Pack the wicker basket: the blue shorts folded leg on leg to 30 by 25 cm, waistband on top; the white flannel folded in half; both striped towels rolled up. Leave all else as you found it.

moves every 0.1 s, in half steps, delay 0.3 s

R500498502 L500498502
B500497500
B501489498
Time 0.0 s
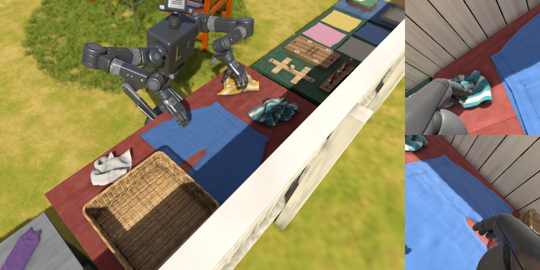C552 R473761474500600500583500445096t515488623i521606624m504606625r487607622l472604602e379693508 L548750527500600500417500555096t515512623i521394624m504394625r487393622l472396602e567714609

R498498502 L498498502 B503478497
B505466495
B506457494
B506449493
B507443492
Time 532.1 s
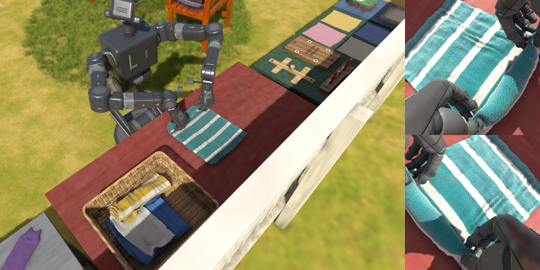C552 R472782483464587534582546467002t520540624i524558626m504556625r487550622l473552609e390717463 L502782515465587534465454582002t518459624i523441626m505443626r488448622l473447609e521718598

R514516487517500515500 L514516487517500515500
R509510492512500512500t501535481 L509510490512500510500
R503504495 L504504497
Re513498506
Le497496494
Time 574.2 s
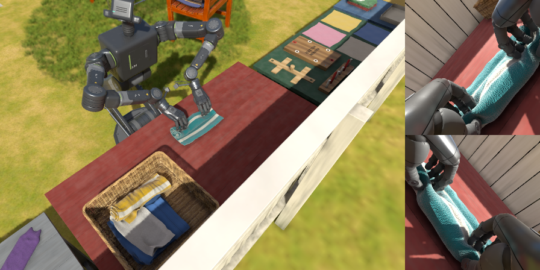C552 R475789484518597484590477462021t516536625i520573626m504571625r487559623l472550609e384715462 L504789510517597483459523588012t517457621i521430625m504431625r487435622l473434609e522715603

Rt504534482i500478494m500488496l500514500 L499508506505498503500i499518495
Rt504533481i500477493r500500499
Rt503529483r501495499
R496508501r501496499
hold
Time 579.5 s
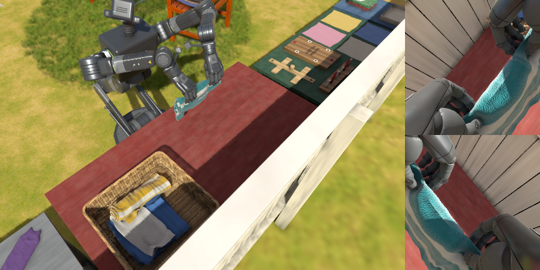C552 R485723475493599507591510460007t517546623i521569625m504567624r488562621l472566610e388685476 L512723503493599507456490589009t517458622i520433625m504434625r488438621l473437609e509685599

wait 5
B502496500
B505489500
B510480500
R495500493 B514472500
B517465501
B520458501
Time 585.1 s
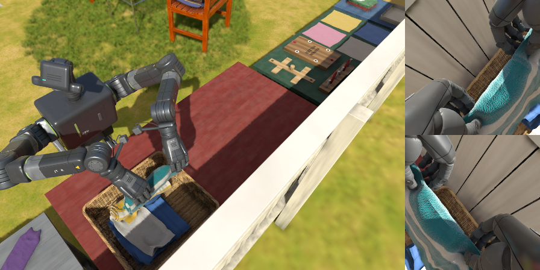C552 R447723353493599508592510461007t517546623i521569625m504567624r488562621l472566610e350685353 L474723382493599507455490589009t517458622i520433625m504434625r488438621l473437609e469685478

hold
hold
hold
hold
hold
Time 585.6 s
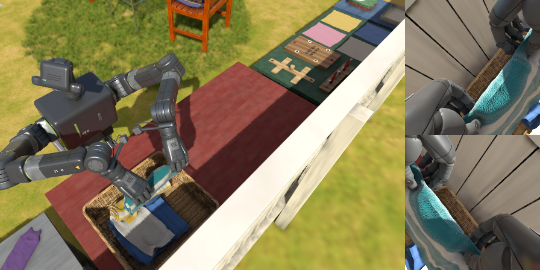C552 R447723353493599508592510461007t517546623i521569625m504567624r488562621l472566610e350685353 L474723382493599507455490589009t517458622i520433625m504434625r488438621l473437609e469685478

hold
hold
hold
hold
hold
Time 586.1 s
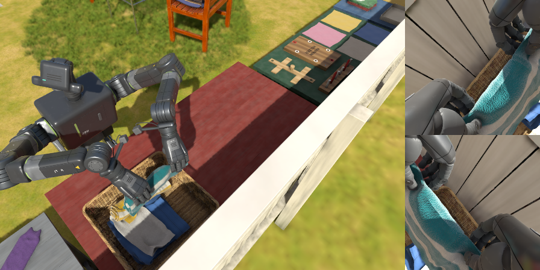C552 R447723353493599508592510461007t517546623i521569625m504567624r488562621l472566610e350685353 L474723382493599507455490589009t517458622i520433625m504434625r488438621l473437609e469685478

hold
hold
hold
hold
hold
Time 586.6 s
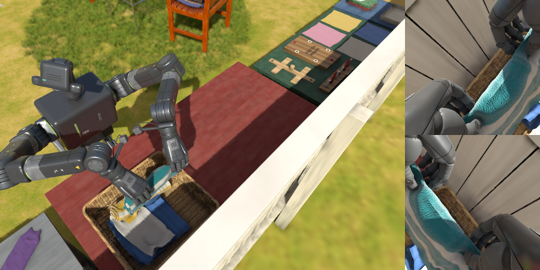C552 R447723353493599508592510461007t517546623i521569625m504567624r488562621l472566610e350685353 L474723382493599507455490589009t517458622i520433625m504434625r488438621l473437609e469685478

hold
hold
hold
hold
R498498500 L498498500
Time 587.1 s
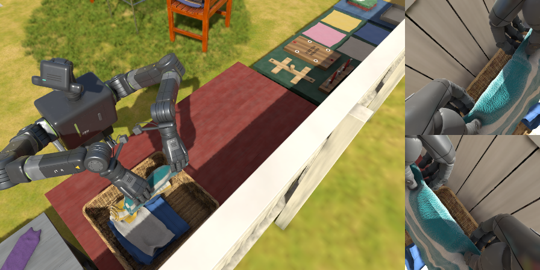C552 R447723353493599508592510461007t517546623i521569625m504567624r488562621l472566610e350685353 L474723382493599507455490589009t517458622i520433625m504434625r488438621l473437609e469685478

R499500492 L501500492
R499502482 L501502482
R501508469498500498500 L503508467498500498500
R503514459 L503514457
R502518453497502496500 L506518450497500496500
R504522453497502496500 L506522450497500496500
R505524457495502497500 L506524454495500497500
R506526461 L507526458495500497500
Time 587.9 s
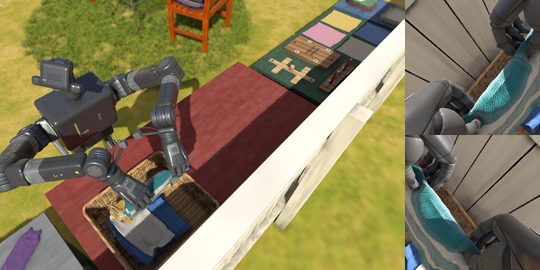C552 R448725348493600507592509461007t517546623i521569625m504567624r488562621l472566610e350687351 L475725376493600506455491589009t517458622i520433625m504434625r488438621l473437609e469687473

R507528466496502499500 L508528464
R505530471495502497500 L509530468497502496500
R508532476e505514495 L510534476495500497500e498518478
R509534480497500496500 L509534480495500497500e499516484
R512536486 L512538486e501520484
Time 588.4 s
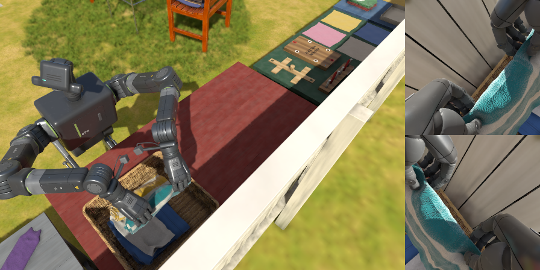C552 R450732337495600504591506460007t517546623i521569625m504567624r488562621l472566610e351692348 L477732364495600504456494589009t517458622i520433625m504434625r488438621l473437609e467691463

R512542488 L512542488e503526483
R512548490 L512548490e505528483
R511550492 L511550492e506528487
R506548497 L506548497e507524491
R500546502 L500546502e510522496
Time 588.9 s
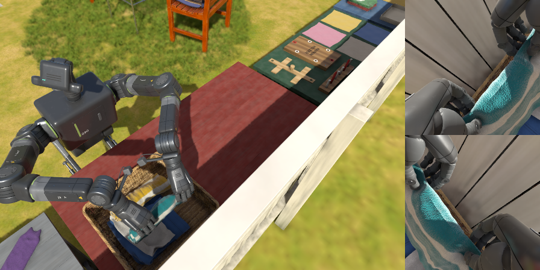C552 R453742331498600503591503459007t517546623i521569625m504567624r488562621l472566610e353697347 L480742359497600502456497590009t517458622i520433625m504434625r488438621l473437609e467697458

R489542510 L492542512500500500500e511514504
R481542519500500502500 L483544519e512512510
R476542526 L476542526500500502500e515504516
R474538529502500502500 L472538529500500502500
R470536529502500502500 L473536531502500502500
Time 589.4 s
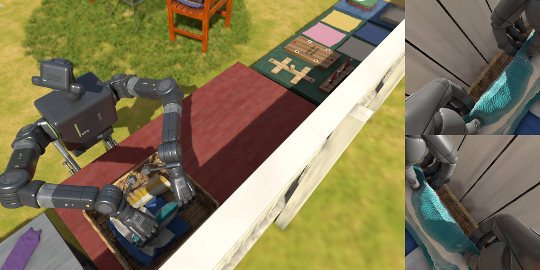C552 R453753331498600502591503459007t517546623i521569625m504567624r488562621l472566610e353701345 L481753358497600503456496590009t517458622i520433625m504434625r488438621l473437609e469701458

R470534529503500504500 L472534529502500502500
R470532529503500504500 L470530529503500504500
R471530531503500504500 L469530532503498504500
R469526534505500503500 L469526534505498503500
R467522534505500505500e481498497 L467522534505500503500
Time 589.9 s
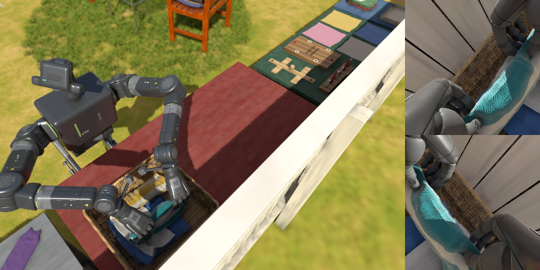C552 R446763337495600504591506460007t517546623i521569625m504567624r488562621l472566610e347703343 L474764365496600504457495590009t517458622i520433625m504434625r488438621l473437609e472701464

R467518534505500505500e488498498 L469518534505500505500
R469516532505500507500e488494500 L469516532505500507500
R474510527505500505500e491500497 L476510526505500505500e499494508
R481506519505500505500 L481506521505500503500
hold
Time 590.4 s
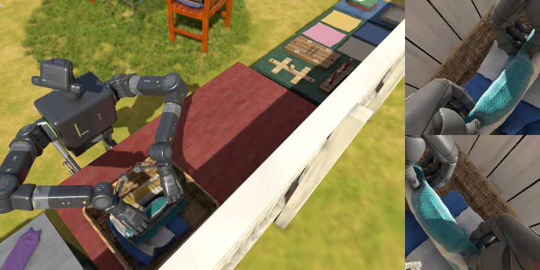C552 R440769344493599507591510460007t517546623i521569625m504567624r488562621l472566610e343703342 L467769371493600507457491590009t517458622i520433625m504434625r488438621l473437609e474701467

R495500505 L495500507502500502500
hold
L500498502
hold
hold
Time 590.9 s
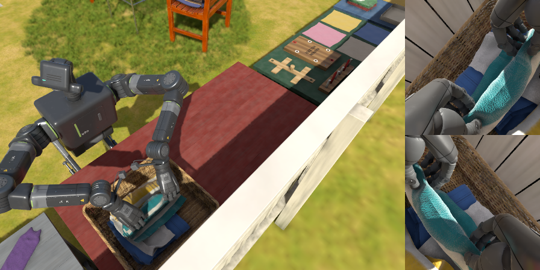C552 R436771348490599510591513460007t517546623i521569625m504567624r488562621l472566610e342703341 L463771375490599509457487589009t517458622i520433625m504434625r488438621l473437609e474700468

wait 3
R504496499502502502500 L500496502503500504500
R507496495505502505500 L502496502505500505500
R512496490510500511500 L506498497510500511500
R518496485513500514500 L509500492513498514500
R521496480515500516500 L512500490517498515500
R523498478517500517500 L514500487517500517500m500511496
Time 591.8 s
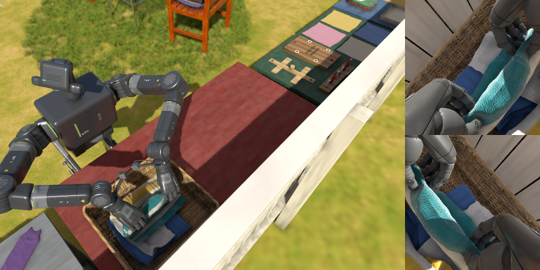C552 R436771347489599511590515460007t517546623i521569625m504567624r488562621l472566610e343703342 L464771375488599511457485589009t517458622i520433625m504434625r488438621l473437609e474701468

R521500480517500517500 L516500485517500517500
R521502480517500517500 L517504483517500517500
R521506480515500518500 L521508482517500515500
R521510478517500517500 L523510480517500517500
R523512480515500516500 L523512480517500515500
